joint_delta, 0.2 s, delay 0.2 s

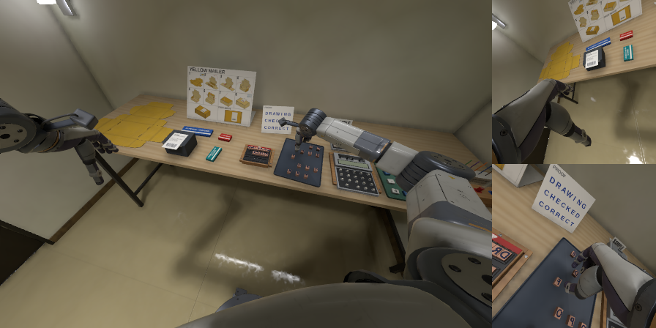R joints 62 57 -66 88 -137 71 -116, 638 -410 69, 0 0 -100, 87 -50 0, 19, tips 15 23 124, 16 71 125, 6 44 74, -10 41 66, -21 39 59. L joints 65 57 -42 121 61 -97 49, 518 260 257, 0 0 -100, -100 0 0, 96, tips 15 12 123, 21 -106 124, 4 -106 125, -13 -107 122, -28 -104 102. Torso joints 641. Base. Camera 127 -21 573, 66 -18 -73, -26 -96 0

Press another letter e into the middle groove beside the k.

R468549503435539397425501t500500500i500500500m500500500r500500500l500500499 L500500500500500501499500 B500500500
